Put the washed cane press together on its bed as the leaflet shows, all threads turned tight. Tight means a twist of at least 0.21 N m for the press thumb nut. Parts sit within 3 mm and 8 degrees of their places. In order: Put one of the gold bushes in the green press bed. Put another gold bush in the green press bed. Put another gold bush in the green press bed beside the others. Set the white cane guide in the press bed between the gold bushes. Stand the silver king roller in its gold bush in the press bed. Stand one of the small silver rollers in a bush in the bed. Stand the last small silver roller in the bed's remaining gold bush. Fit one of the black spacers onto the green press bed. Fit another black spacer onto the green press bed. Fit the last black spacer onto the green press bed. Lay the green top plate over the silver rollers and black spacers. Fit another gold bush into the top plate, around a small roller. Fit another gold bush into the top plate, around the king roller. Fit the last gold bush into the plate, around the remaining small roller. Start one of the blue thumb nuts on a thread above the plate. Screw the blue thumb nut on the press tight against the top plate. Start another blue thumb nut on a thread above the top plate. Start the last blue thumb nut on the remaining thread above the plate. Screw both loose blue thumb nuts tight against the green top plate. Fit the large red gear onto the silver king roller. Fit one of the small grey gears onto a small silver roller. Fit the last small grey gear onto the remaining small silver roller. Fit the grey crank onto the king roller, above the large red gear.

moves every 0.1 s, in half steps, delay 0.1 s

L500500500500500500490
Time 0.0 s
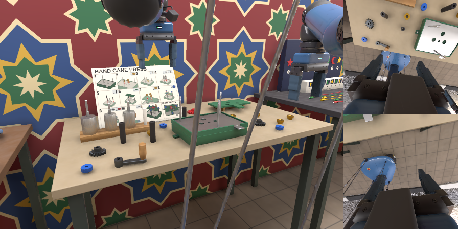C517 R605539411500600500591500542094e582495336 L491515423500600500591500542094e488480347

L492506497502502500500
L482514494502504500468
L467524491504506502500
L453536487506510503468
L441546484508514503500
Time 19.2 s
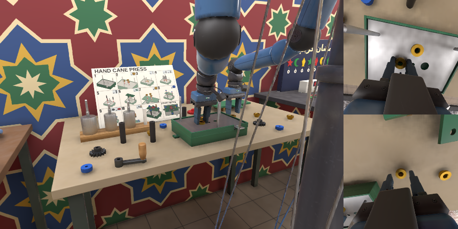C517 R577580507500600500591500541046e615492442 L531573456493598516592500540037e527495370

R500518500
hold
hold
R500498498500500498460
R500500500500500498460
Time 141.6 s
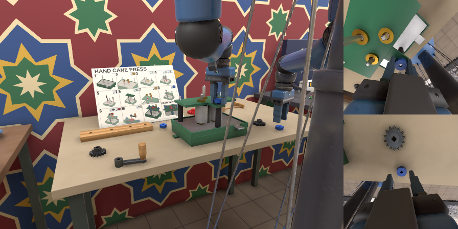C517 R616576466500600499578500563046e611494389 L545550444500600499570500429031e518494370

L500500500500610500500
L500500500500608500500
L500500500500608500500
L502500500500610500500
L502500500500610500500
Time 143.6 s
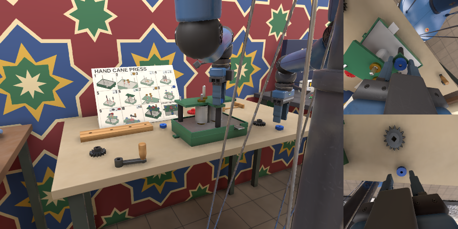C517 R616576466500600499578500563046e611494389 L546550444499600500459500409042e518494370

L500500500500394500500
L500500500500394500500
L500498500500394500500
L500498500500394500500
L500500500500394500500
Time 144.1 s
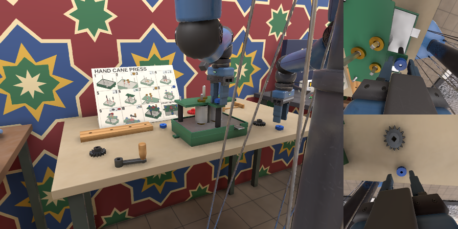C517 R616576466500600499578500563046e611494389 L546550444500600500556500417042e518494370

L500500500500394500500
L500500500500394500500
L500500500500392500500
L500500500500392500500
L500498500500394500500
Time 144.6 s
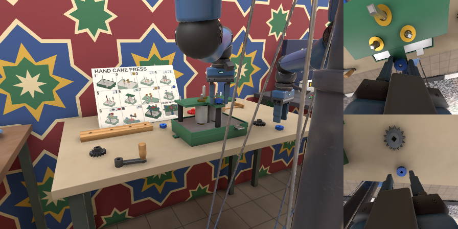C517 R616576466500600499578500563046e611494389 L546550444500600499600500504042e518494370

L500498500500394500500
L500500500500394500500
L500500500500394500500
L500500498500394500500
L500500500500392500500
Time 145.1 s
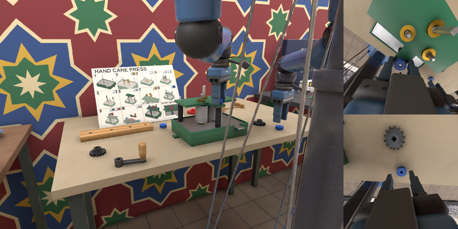C517 R616576466500600499578500563046e611494389 L546550445500600500550500587042e518494370

L500500500500394500500
L500500500500394500500
L500500500500394500500
L500498500500392502500
L500498498500398502483
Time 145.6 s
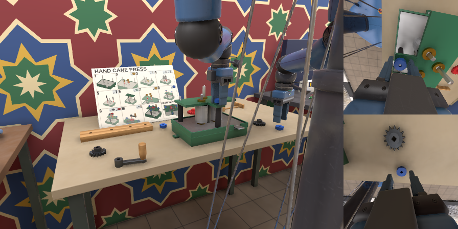C517 R616576466500600499578500563046e611494389 L546550445501600500453500588042e517494370

L500500500500428500500
L500500500500460500500
L500500500500482500500
hold
hold
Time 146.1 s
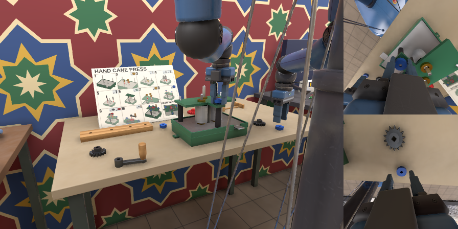C517 R616576466500600499578500563046e611494389 L546550444500600500417500556031e518494370

hold
L500500500502500500491
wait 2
L500500500500546500500
L500500500500592500500
L500500500500608500500
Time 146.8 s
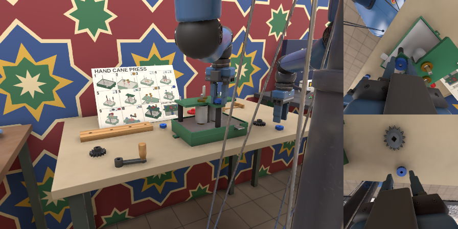C517 R616576466500600499578500563046e611494389 L546550444500600500426500567031e517494369

L500500500500608500500
L500500500500608500500
L500500500500608500500
L500500500500610500500
L500500500500610500500
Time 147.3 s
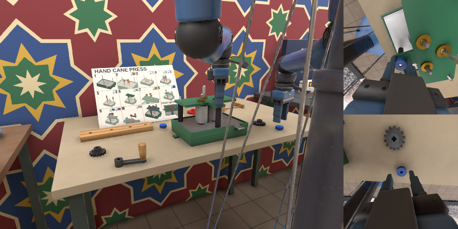C517 R616576466500600499578500563046e611494389 L546550444500600500519500598031e518494370

L500500500500608500500
L500500500500608500500
L500500500500610500500
L500500500500610500500
L500500500500608500500
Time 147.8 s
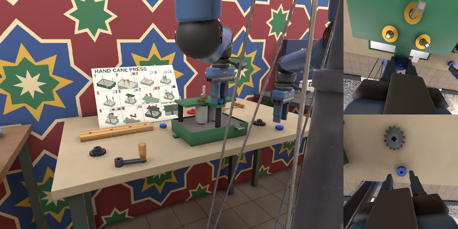C517 R616576466500600499578500563046e611494389 L546550444500600500594500533031e518494370

L500500500500608500500
L500500500500608500500
L500500500500610500500
L500500500500610500500
L500500500500608500500
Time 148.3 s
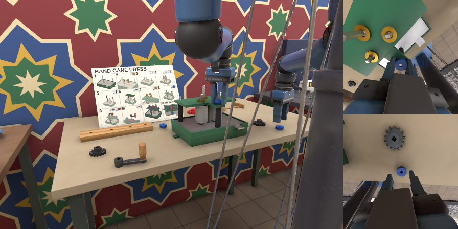C517 R616576466500600499578500563046e611494389 L546550444500600500577500436031e518494370

L500500500500608500500
L500500500500608500500
L500500500500610500500
L500500500500610500500
L500500500500608500500
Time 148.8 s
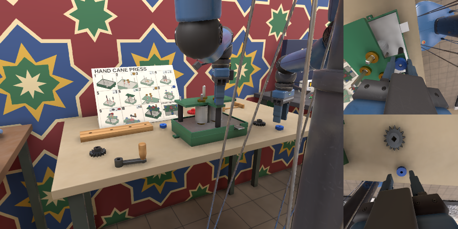C517 R616576466500600499578500563046e611494389 L546551444500600500484500401031e518494369

L500500500500608500500
L500500500500610500500
L500500500500610500500
L500500500500608500500
L500500500500600500511
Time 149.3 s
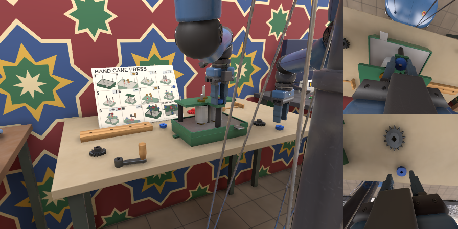C517 R616576466500600499578500563046e611494389 L546551444500600500407500463031e517494369

L500500500500562500500
L500500500500512500500
L500500500500456500500
L500500500500414500500
L500500500500396500500
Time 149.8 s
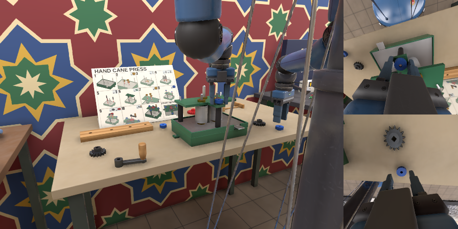C517 R616576466500600499578500563046e611494389 L546551445500600500400500495042e517494369

L500498500500394500500
L500498498500394500500
L500500500500394500500
L500500500500394500500
L500500500500392500500
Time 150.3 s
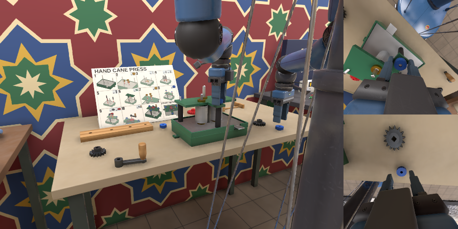C517 R616576466500600499578500563046e611494389 L546551444500600500450500413042e517494369

L500500500498394500500
L500500500498394500500
L500498500500394500500
L500498500500394500500
L500500498500394500500
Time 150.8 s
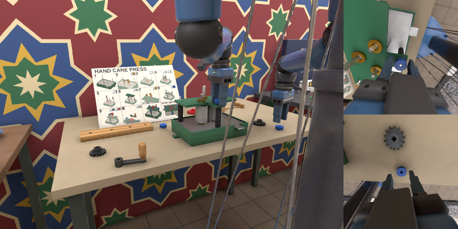C517 R616576466500600499578500563046e611494389 L546551445500600500547500412042e518494370

L500500500500394500500
L500500500500392500500
L500500500500394500500
L500500500500394500500
L500500500500394500500
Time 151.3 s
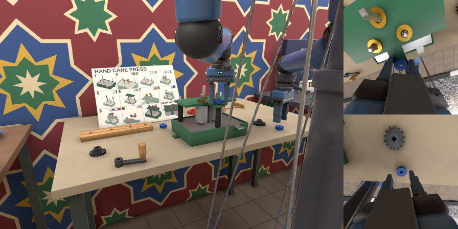C517 R616576466500600499578500563046e611494389 L546551444500600500600500493042e518494370

L500498500500394500500
L500498498500394500500
L500500500500392500500
L500500500500392500500
L500500500500394500500
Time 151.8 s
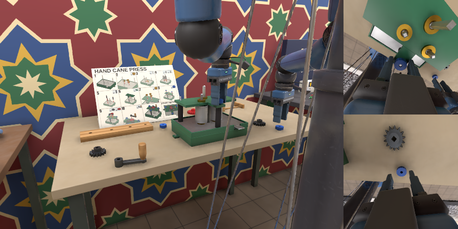C517 R616576466500600499578500563046e611494389 L546551444500600500558500581042e517494370

L500500500500394500500
L500500500500394500500
L500500500500394500500
L500500500500394500500
L500498500500400500483
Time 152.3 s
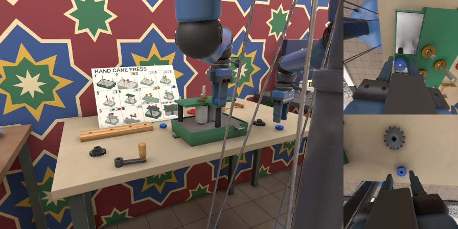C517 R616576466500600499578500563046e611494389 L546551445500600500462500592042e518494370

L500498498500428500500
L500500500500458500500
L500500500500482500500
hold
hold
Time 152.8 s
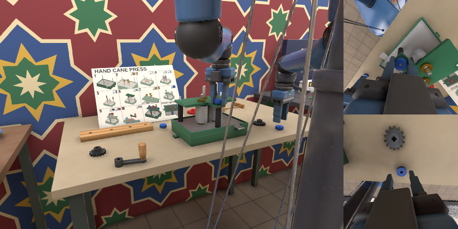C517 R616576466500600499578500563046e611494389 L546551445500600500418500557031e518494370

hold
hold
L500500500500540500490
L500500500500582500500
L500500500500596500500
L500500500500596500500
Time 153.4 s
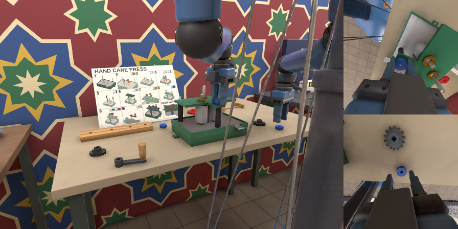C517 R616576466500600499578500563046e611494389 L546551444500600500446500584031e518494370

L500500500500596500500
L500500500500596500500
L500500500500596500500
L500500500500596500500
L500500500500596500500
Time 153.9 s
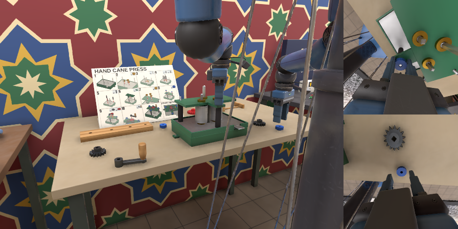C517 R616576466500600499578500563046e611494389 L546551444500600500533500594031e518494370

L500500500500596498500
L500500500500598500500
L500500500500598500500
L500500500500598500500
L500500500500596500500
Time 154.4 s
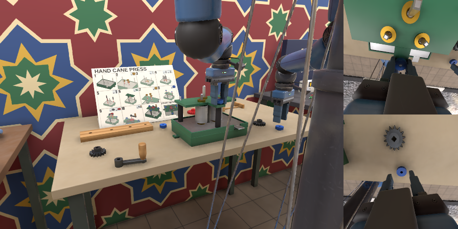C517 R616576466500600499578500563046e611494389 L546551444500600500595500530031e517494370

L500500500500596500500
L500500500500596500500
L500500500500590500500
L500500500500586500500
L500500500500584500500
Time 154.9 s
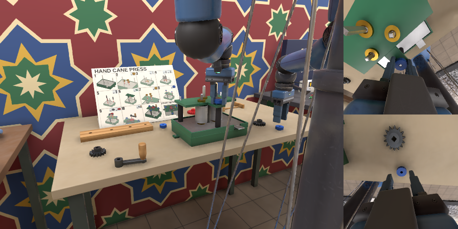C517 R616576466500600499578500563046e611494389 L546551444500600500584500446031e518494370

L500500500500582500500
L500500500500582500500
L500500500500584500500
L500500500500584500500
L500500500500584500500
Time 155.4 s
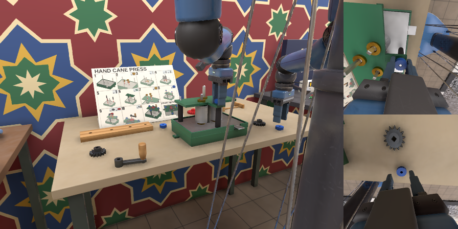C517 R616576466500600499578500563046e611494389 L546551444500600500522500402031e517494369

L500500500500586500500
L500500500500580500500
L500500500500550500500
hold
L500500500500504500500
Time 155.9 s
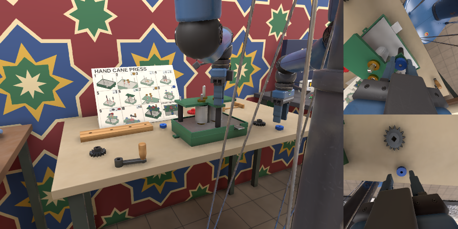C517 R616576466500600499578500563046e611494389 L546551444500600500462500407031e517494370

hold
L500500500500508500500
L500500500500536500500
L500500500500564500500
L500500500500578500500
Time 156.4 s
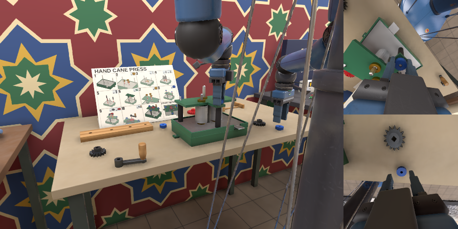C517 R616576466500600499578500563046e611494389 L546551444500600500446500416031e517494370

L500500500500582500500
L500500500500582500500
L500500500500582500500
L500500500500494500500
hold
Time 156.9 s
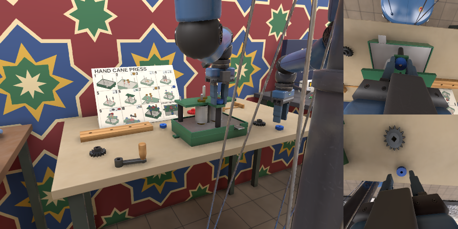C517 R616576466500600499578500563046e611494389 L546551445500600500405500468032e518494370

hold
hold
hold
L500500500500532500500
L500500500500564500500
L500500500500578500500
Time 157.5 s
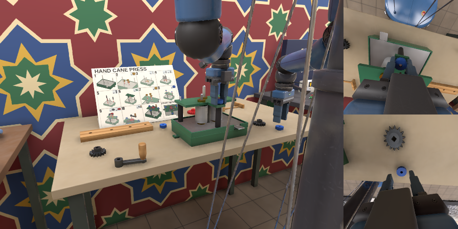C517 R616576466500600499578500563046e611494389 L545551445500600500408500460032e518494370

L500500500500574500500
L500500498500546500500
hold
L500500500500504500500
hold
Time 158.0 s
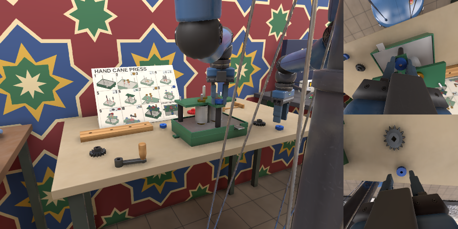C517 R616576466500600499578500563046e611494389 L546551445500600500400500508031e518494370

R500502500 L500500500500502500511
R502512500
R502524500
R502530500
R502532500502500500500
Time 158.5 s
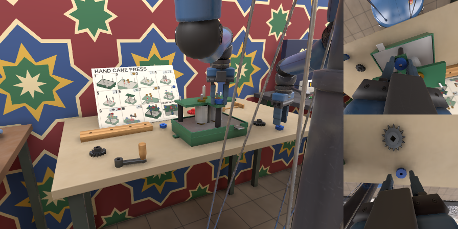C517 R616580466500600499578500563046e611495390 L546551445500600500400500509041e518494370

R502528500
R500522500
R500512500
hold
hold
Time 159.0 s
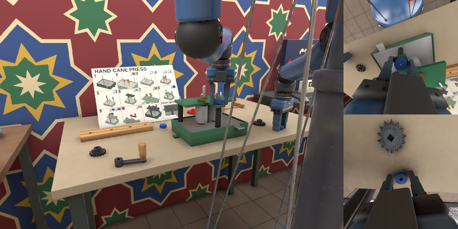C517 R617586466500600500578500563046e611495392 L546551445500600500400500509042e518494370

R500500500500500500479
hold
hold
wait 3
R500498500 L500496500
R500492500500496500500 L500482500
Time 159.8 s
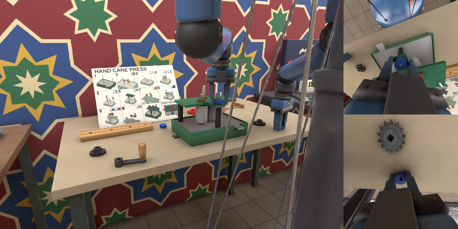C517 R617586466500600500578500563031e611495393 L546551445500600500400500509042e518494370

R500484500500492500490 L500470500500496500500
R498478502500484500500 L500476500500486500500
R496474504500476500500 L498488498500476500500
R494470506500472500500 L498492498500470500500
R489468509500468500500 L496492500500466500500
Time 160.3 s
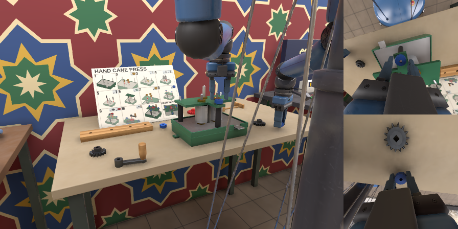C517 R616581466500600500570500572031e611495391 L545546444500600500400500499042e518494370

R487468511498466500500 L496492500500464500500
R487470511498466500500 L496494498500464500503
R487470513500468500500 L494494498500464500500
R487470515500468500500 L492494497500462500500
R487470515500466500500 L492494497500462500500
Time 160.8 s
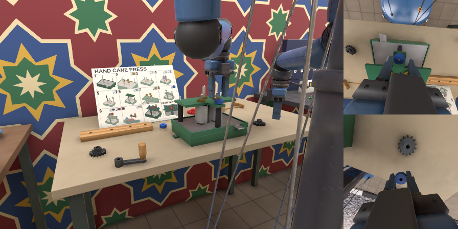C517 R613573469500600500544500590031e612495392 L544544444500600500406500466045e517494369

R487470513500468502500 L494496498500464500500
R487474511500472502500 L494496498500464500500
R489480511500476500500 L492496497500464500500
R491486507500482500500 L492496497500464500500
R494488506500488500500 L492496497500464500500
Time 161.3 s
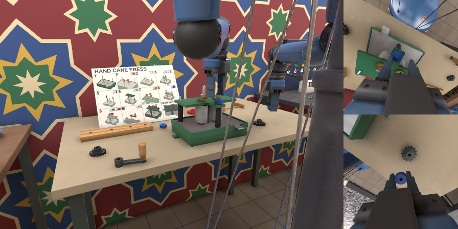C517 R609565473500600500517500599031e612495394 L542543443500600500424500435045e517495368

R498494504500494500500 L492496497500464500500
R500498500 L492498497500464500503
L492498497500464500500
L492498497500464500500
L492498495498464500500
